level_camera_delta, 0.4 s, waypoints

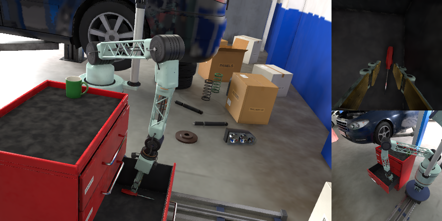R -27 1100 1321, -20 97 11, 23 -6 97, 45. Camera 1189, 5 42 91, 99 -13 0

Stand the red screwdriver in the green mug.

R483560517499499500500
